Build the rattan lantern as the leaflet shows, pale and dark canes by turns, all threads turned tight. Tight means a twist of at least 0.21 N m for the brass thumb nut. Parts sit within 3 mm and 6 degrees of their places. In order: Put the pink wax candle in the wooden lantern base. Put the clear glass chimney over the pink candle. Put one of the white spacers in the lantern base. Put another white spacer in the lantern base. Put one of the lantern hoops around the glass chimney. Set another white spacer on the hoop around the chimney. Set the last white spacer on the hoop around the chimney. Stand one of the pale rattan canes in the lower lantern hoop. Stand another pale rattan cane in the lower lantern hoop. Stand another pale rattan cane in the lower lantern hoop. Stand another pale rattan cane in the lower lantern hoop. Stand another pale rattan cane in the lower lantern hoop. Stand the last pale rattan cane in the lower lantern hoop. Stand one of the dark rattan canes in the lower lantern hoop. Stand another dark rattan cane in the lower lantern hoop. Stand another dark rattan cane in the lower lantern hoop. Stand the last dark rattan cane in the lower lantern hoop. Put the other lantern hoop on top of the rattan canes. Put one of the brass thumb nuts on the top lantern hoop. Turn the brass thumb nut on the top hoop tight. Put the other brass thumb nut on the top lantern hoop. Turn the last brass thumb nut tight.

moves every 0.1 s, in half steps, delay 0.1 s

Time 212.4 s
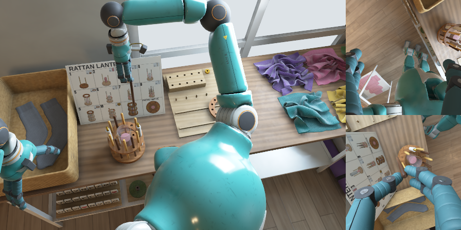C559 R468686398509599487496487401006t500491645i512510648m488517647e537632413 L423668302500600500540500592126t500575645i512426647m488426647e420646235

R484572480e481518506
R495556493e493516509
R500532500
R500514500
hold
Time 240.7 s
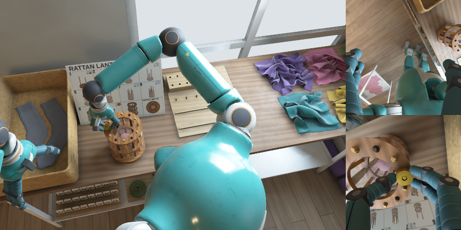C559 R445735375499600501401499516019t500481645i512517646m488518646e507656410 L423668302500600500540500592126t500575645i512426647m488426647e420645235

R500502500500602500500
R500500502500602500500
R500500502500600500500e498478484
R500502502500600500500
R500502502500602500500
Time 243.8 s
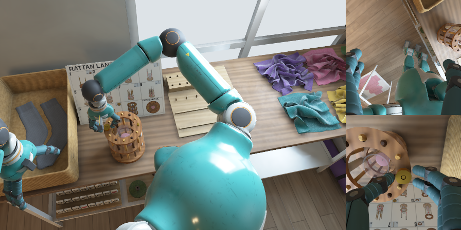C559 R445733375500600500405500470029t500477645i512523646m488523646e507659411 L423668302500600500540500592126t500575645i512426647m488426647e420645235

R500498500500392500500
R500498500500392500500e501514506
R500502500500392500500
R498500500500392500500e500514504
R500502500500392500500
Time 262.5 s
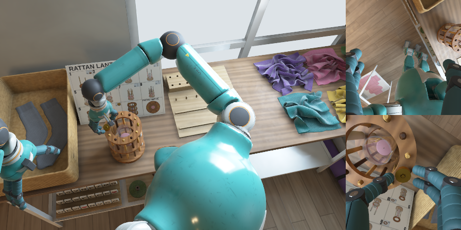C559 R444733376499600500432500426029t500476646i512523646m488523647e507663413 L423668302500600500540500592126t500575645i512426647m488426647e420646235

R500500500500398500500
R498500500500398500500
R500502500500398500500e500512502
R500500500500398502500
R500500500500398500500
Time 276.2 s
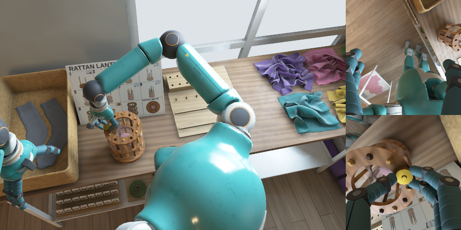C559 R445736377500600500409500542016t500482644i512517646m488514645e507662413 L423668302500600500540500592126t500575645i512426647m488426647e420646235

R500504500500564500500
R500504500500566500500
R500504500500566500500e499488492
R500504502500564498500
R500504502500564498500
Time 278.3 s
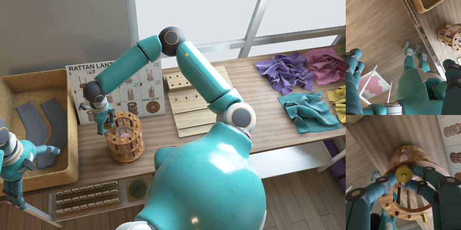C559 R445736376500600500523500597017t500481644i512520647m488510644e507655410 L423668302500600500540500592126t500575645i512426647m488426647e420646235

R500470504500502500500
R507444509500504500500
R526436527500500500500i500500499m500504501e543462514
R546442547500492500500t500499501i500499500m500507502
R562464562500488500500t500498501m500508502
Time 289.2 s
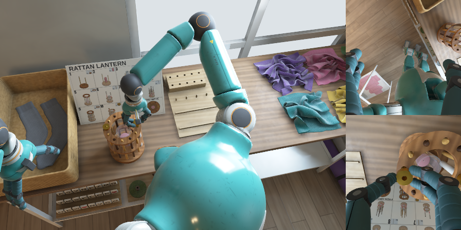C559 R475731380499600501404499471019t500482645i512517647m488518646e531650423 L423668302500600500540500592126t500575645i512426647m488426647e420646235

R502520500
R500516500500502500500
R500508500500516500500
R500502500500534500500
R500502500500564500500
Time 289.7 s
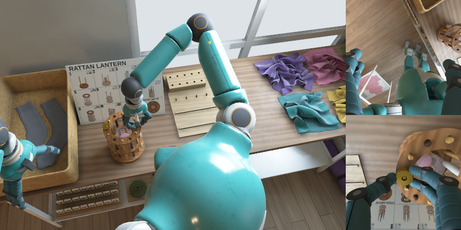C559 R475735380499600501402499479019t500481645i512517647m488517646e530652423 L423668302500600500540500592126t500575645i512426647m488426647e420646235

R500502500500588500500e499484492
R500502498500598500500
R500502498500602500500
R500502500500602500500e495482487
R500502500500600500500
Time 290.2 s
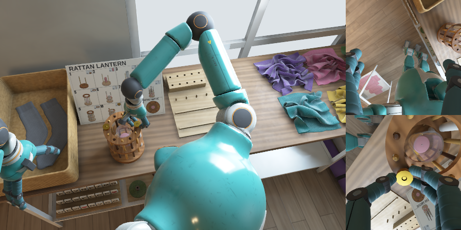C559 R475735379499600501420499560019t500481645i512517647m488518646e529649421 L423668302500600500540500592126t500575645i512426647m488426647e420646235

R500502500500602500500
R498502500500602500500e495482487
R498502500500602500500
R500500502500602500500
R500502502500602500500e496478484
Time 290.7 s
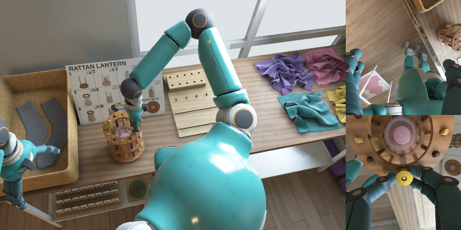C559 R474735379499600501503499600018t500481645i512517647m488517646e528644418 L423668302500600500540500592126t500575645i512426647m488426647e420646235

R500502502500594500500
R500500502500560500500
hold
hold
hold
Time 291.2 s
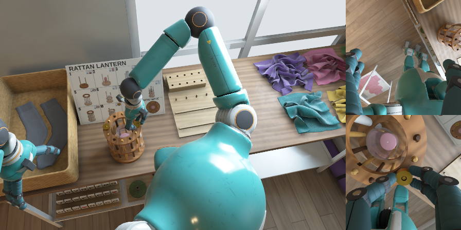C559 R474735379499600501555500583019t500481645i512516646m488517646e528640415 L423668302500600500540500592126t500575645i512426647m488426647e420646235

R500502500500498500500t500506498i500496499m500497499
R500500500500494500500t500500499i500499500m500499500
R502496502500484500500t500498500i500501500m500501500
R502492502500468500500t500497500i500503500m500503500
R502492500500438500500t500497500i500504500m500504500
R500496498500412500500m500503500e503514510
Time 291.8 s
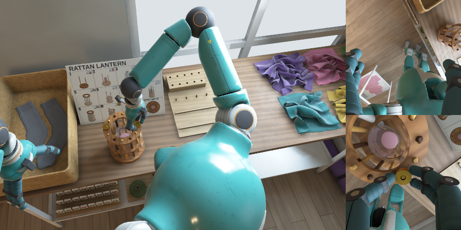C559 R474734380499600501544500590023t500478646i512518647m488518646e529641416 L423668302500600500540500592126t500575645i512426647m488426647e420646235

R500500498500400500500
R500500500500398500500i500502500m500501500
R500502500500396498500i500502500e499520512
R500500500500396500500m500501501
R500500500500396500500
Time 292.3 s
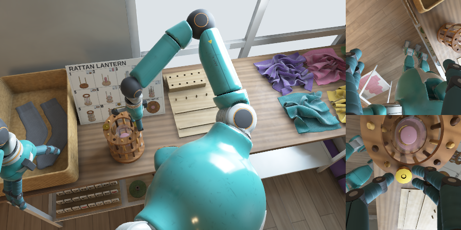C559 R474734380499600501455499589029t500476645i512522647m488522646e529646419 L423668302500600500540500592126t500575645i512426647m488426647e420646235

R500500500500398500500m500501500e501516508
R500500500500396500500
R498500500500396500500
R500504500500398498500e497516508
R500500500500396500500
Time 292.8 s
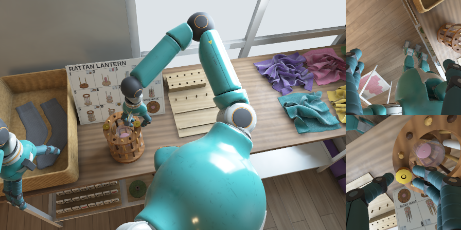C559 R474734380499600501401499513030t500476645i512523647m488523646e530651422 L423668302500600500540500592126t500575645i512426647m488426647e420645235

R500498498500396500500
R500500500500396500500e499514506
R500500500500398500500
R500500500500398500500e500512504
R500500500500396500500
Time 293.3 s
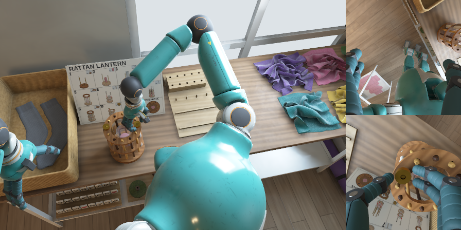C559 R474734380499600501434500425030t500476645i512523647m488523646e530655424 L423668302500600500540500592126t500575645i512426647m488426647e420646235

R500500500500396500500
R500502500500396500500e498512504
R498500500500396500500
R500500498500396500500
R500500498500396500500e500512504
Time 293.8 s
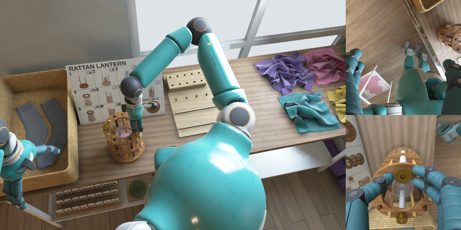C559 R474734380499600501527501404030t500476645i512523647m488523646e530658426 L423668302500600500540500592126t500575645i512426647m488426647e420646235

R500500500500396500500
R500500500500398500500
R500500500500396500500e500510504
R500500500500396502500
R500502500500396502500
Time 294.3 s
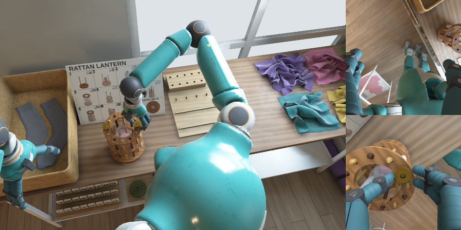C559 R474734380500600501595500468030t500476645i512523647m488523646e530662427 L423668302500600500540500592126t500575645i512426647m488426647e420646235

R500504500500402500500e498510502
R500504500500424500500
R500504500500454500500
R500504500500476500500
hold
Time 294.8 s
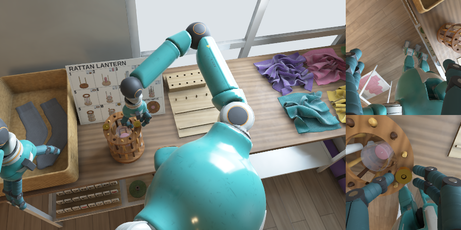C559 R474735380499600500590500543030t500476645i512523647m488523646e530665428 L423668302500600500540500592126t500575645i512426647m488426647e420646235

hold
Rt500504500i500495500m500496500
Rt500505500i500494500
Rt500505500i500494500m500496500
Rt500505500i500494499m500496500
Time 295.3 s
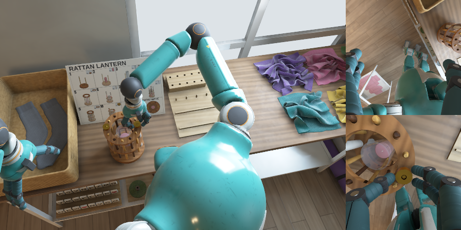C559 R474735380499600500589500546024t500479645i512520647m488520646e530665428 L423668302500600500540500592126t500575645i512426647m488426647e420646235

Rt500500499i500499499m500496500
Rt500499499m500496500
Rt500504499i500497499m500499500
Rt500509498i500493498m500497499
Rt500510497i500492498m500496498
Rm500495498
R500500500500502500500
R500500500500516500500
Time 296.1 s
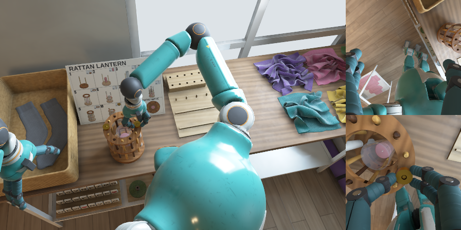C559 R474735380499600500589500546019t500481645i512518647m488517646e530665428 L423668302500600500540500592126t500575645i512426647m488426647e420646235

R500500500500534500500
R500500500500564500500e500490496
R500500500500592500500
R500500502500602500500
R500502502500606500500e498486496
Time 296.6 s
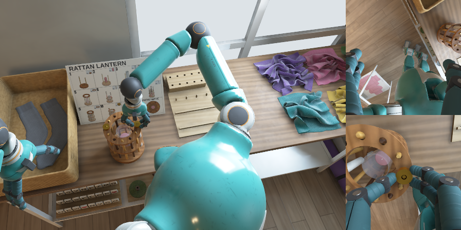C559 R474735380499600501600501502019t500481645i512518647m488517646e530664427 L423668302500600500540500592126t500575645i512426647m488426647e420645235

R500500502500606500500
R500500502500604500500
R500500502500606500500e500488496
R502500502500606500500
R502500502500604500500
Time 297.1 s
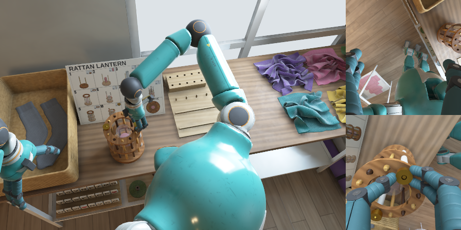C559 R474735380499600501555501417019t500481645i512518647m488517646e530661427 L423668302500600500540500592126t500575645i512426647m488426647e420646235

R502500502500606500500e499486494
R502500502500606500500
R502500500500604500500
R502500500500604500500e499484492
R502502500500606500500
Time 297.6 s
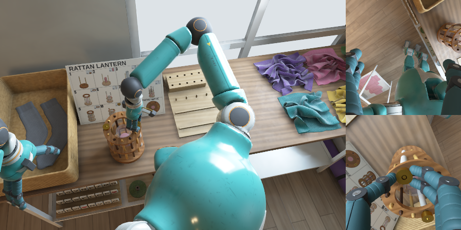C559 R474735380499600501460501408019t500481645i512518647m488517646e530658426 L423668302500600500540500592126t500575645i512426647m488426647e420646235

R502502500500606500500
R502500500500606500500e499486494
R502500500500604500500i500491498m500494498
R502500500500606500500t500507498i500492498e501482492
R502500500500604500500t500508498
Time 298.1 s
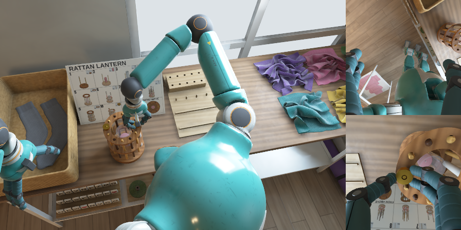C559 R475735380499600501401500484019t500481645i512518647m488517646e530653424 L423668302500600500540500592126t500575645i512426647m488426647e420646235

R502502500500606500500i500491497
R502502500500606500500t500510497m500493498e499484492
R500500500500604500500i500490496m500493497
R500502500500606500500t500511496m500493497
R500502500500606500500e497480488
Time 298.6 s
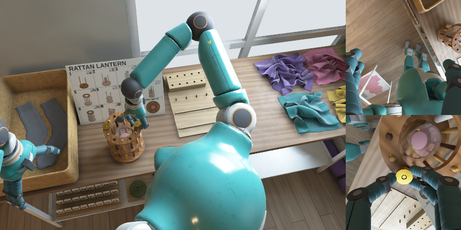C559 R475735380500600501432499574019t500481646i512518647m488517646e529649421 L423668302500600500540500592126t500575645i512426647m488426647e420645235

R500500500500606500500
R500500500500606500500
R500500502500606500500
R500500502502598500500e495480485
R500500502502560500500
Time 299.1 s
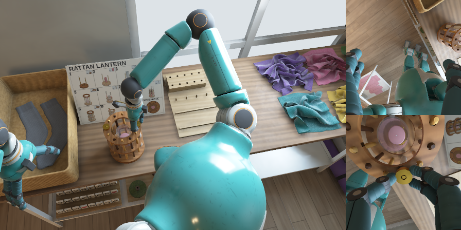C559 R475735379500600500526500597018t500481646i512517646m488516646e529645419 L423668302500600500540500592126t500575645i512426647m488426647e420645235

R500500502500522500500
hold
hold
R502500502502496500500t500509497i500493498m500495499
R500498502502492500500t500503499i500498499m500498499
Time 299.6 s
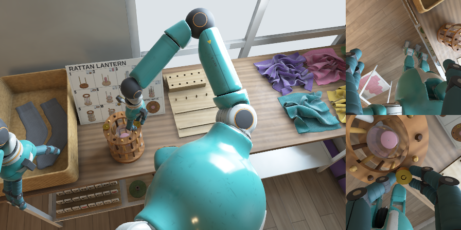C559 R475735379499600500551500586018t500481646i512517646m488516645e529643417 L423668302500600500540500592126t500575645i512426647m488426647e420645235

R500494502500482500500t500499500i500501500m500501500
R500490502500468500500t500498500i500502500m500502500
R498492502500438500500t500497500i500503500m500504500e502506504
R498498500500410500500t500498500i500504500e501512508
R500500498500400500500
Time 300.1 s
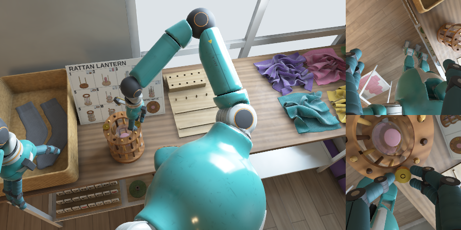C559 R474734380499600501525499597024t500477646i512519647m488518646e529643418 L423668302500600500540500592126t500575645i512426647m488426647e420646235

R500500500500398500500m500502500
R500502500500396500500i500501500m500502501e501516510
R500500500500398500500i500501500
R500498498500398500500t500500499
R500500500500398500500m500501500
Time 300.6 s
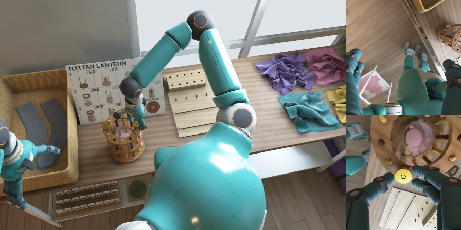C559 R474734380499600501435499576029t500476646i512522647m488522646e529648421 L423668302500600500540500592126t500575645i512426647m488426647e420646235

R500502500500398500500e501514508
R500500500500396500500
R500500498500396500500
R500500500500398500500e501512506
R500500500500398500500
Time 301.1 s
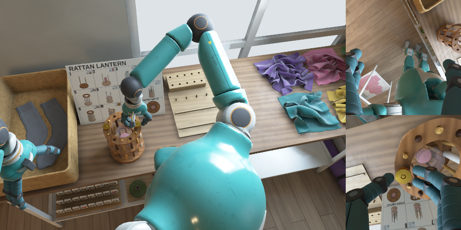C559 R474734379499600501401499488029t500476645i512523647m488523647e530653424 L423668302500600500540500592126t500575645i512426647m488426647e420646235

R500500500500398500500
R500500500500398500500e498514504
R500500500500398500500
R500500500500398500500
R500500500500396500500e498510502
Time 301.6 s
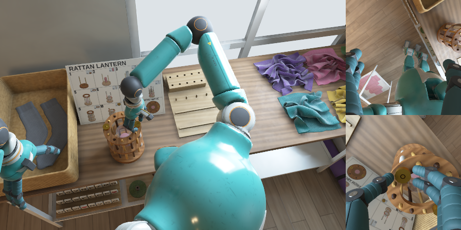C559 R474734380499600500454500411029t500476645i512523647m488523647e530657425 L423668302500600500540500592126t500575645i512426647m488426647e420646235

R498500500500396500500
R500500500502398500500
R500502500500398500500
R500500500500398500500e500508502
R500500500500396500500
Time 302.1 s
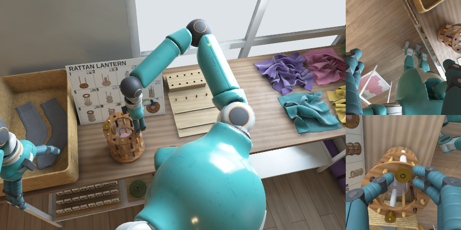C559 R474734380499600501547501412029t500476645i512523647m488523647e530661427 L423668302500600500540500592126t500575645i512426647m488426647e420646235

R500500498500396500500
R500502498500398500500e500510504
R500500500500398502500
R500500500500398500500
R500502500500402500500e498510502
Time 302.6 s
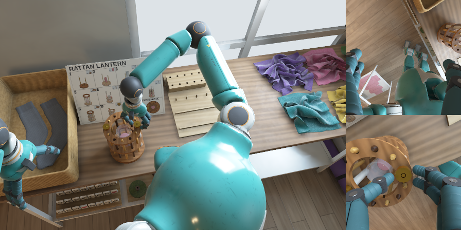C559 R474734379499600501599501490029t500476645i512523647m488523647e530664428 L423668302500600500540500592126t500575645i512426647m488426647e420646235

R500506500500424500500
R500506500500452500500
R500504500500476500500
R500504500
R500502500
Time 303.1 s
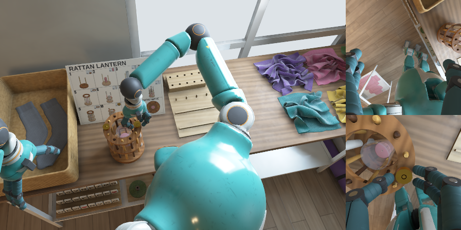C559 R474735380500600501588500548029t500476645i512523647m488523647e529666428 L423668302500600500540500592126t500575645i512426647m488426647e420646235

hold
hold
Rt500504500i500495500m500495500
hold
Rt500504500i500495500m500495500
Rt500504500i500495500m500495500
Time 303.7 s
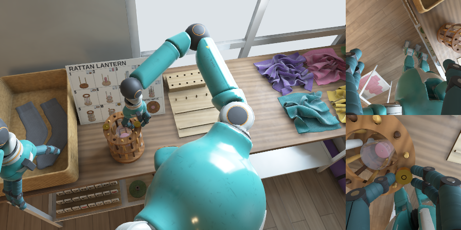C559 R474735380500600501588500548023t500479645i512519647m488519647e529666428 L423668302500600500540500592126t500575645i512426647m488426647e420646235

Rt500499500i500499500m500495500
Rt500501499i500498499m500499499
Rt500506498i500495498m500497498
Rt500509497i500493498m500495498
R500500500500508500500i500494498
R500500500500524500500t500507498
R500500500500550500500
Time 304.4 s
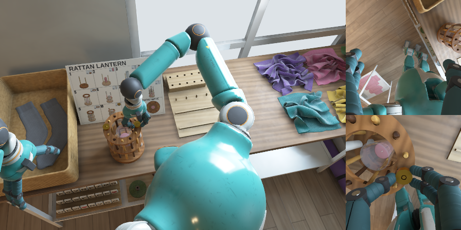C559 R474735380500600501590500544019t500481645i512518647m488517646e529666428 L423668302500600500540500592126t500575645i512426647m488426647e420646235

R498500500500580500500e500488498
R498500502500598500500
R498500502500604500500
R500500502500604500500e500486496
R500500502500606500500
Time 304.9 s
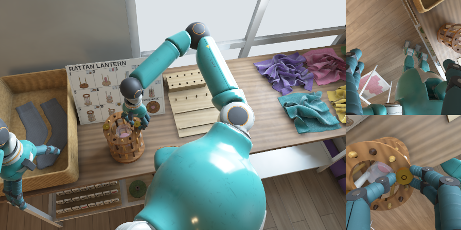C559 R474735380499600501593501464019t500481645i512518647m488517646e529665428 L423668302500600500540500592126t500575645i512426647m488426647e420646235

R500500502500606500500
R500500502500606500500
R500500502502604500500e501484494
R500500502500606500500
R500500502500606500500
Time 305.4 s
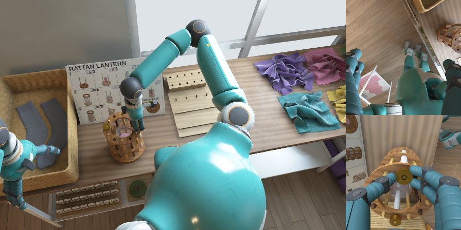C559 R474735380499600501521502402019t500481645i512518647m488517647e529661427 L423667302500600500540500592126t500575645i512426647m488426647e420646235

R502502502500606500500t500508497i500493498m500494498e500486496
R502500502500606500500
R502500502500606500500
R502500502500606500500i500492497e499486494
R502500502500606500500t500508497
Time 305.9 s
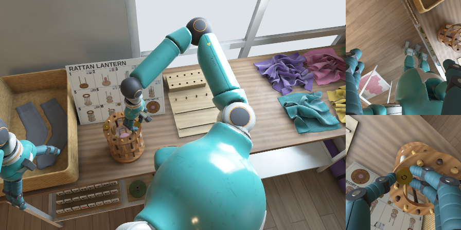C559 R474735380499600501429500430019t500481645i512518647m488517646e530658426 L423668302500600500540500592126t500575645i512426647m488426647e420645235

R502500502500606500500t500509497i500491497m500492497
R502500502500606500500e501486494
R502500500500606500500
R502500500500606500500m500493498e499480490
R502500500500604500500
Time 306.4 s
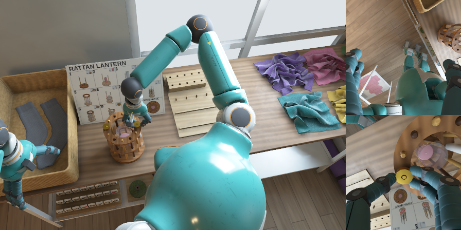C559 R475735380500600501402499522019t500481645i512518647m488516646e530654424 L423668302500600500540500592126t500575645i512426647m488426647e420646235

R502500500500606500500
R500500500500606500500
R500500500500606500500e497482490
R500500500500606500500
R500500500500604500500
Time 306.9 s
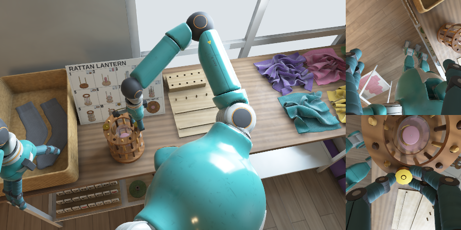C559 R475735380499600501466499594019t500481645i512517646m488515646e529650422 L423668302500600500540500592126t500575645i512426647m488426647e420646235

R500500500500604500500e497482488
R500500500500606500500
R500500502502582500500
R500500502500540500500
R500500502500510500500
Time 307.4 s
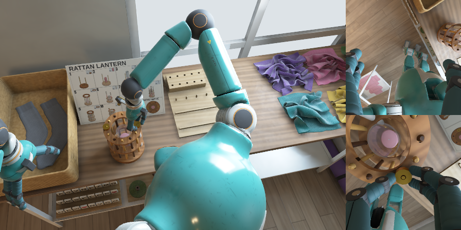C559 R475735379499600501549500587019t500480645i512517646m488515646e529645419 L423668302500600500540500592126t500575645i512426647m488426647e420646235

hold
hold
R500500502500498500500t500506498i500496499m500498499
R500498502500494500500t500501500i500499500m500499500
R500492502500482500500t500499500i500502500m500501500
R498488502500466500500t500498500i500503500m500503500
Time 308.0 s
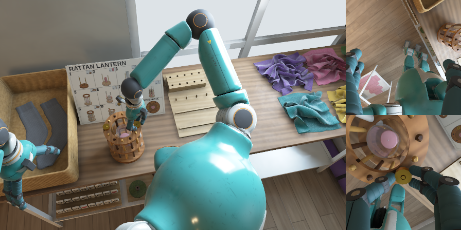C559 R475735380499600500547500588021t500479646i512517647m488516646e529645419 L423668302500600500540500592126t500575645i512426647m488426647e420646235

R498492500500438500500t500497500i500504500m500504500e502502502
R500498498500412500500e500508504
R500500498500400500500t500499500i500503500m500504500
R500500500500396500500
R500500500500396500500m500503500
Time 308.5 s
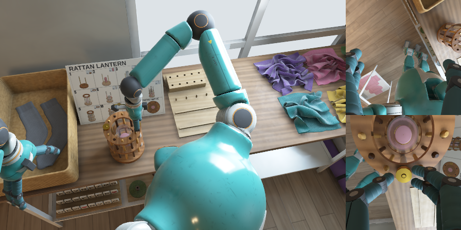C559 R474734380499600501477499597028t500476646i512522647m488521646e530647421 L423668302500600500540500592126t500575645i512426647m488426647e420645235

R500500500500398500500e501514508
R500500500500396500500
R500500500500398500500
R500500500500398500500e499514506
R500500500500396500500
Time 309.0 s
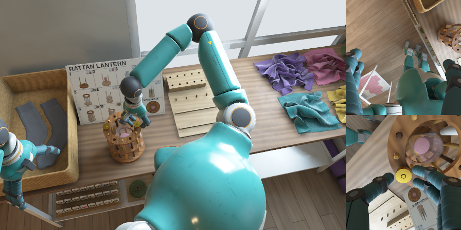C559 R475734380499600501407499536030t500476646i512523647m488523646e530653423 L423668302500600500540500592126t500575645i512426647m488426647e420646235

R500500498500398500500e500512504
R500500500500398500500
R498500500500396500500
R500502500500396500500e499512506
R500500500500398500500
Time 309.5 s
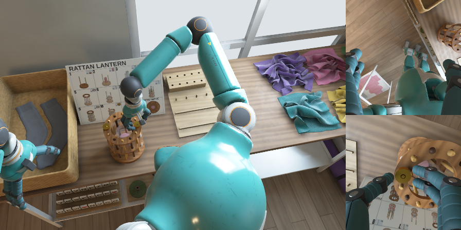C559 R474734380499600501418500442030t500476646i512523647m488523646e530657425 L423668302500600500540500592126t500575645i512426647m488426647e420645235

R500500500500398500500
R500498500500398500500e502510504
R500500500500396500500
R498500500500396500500
R500502500500396500500e500510504
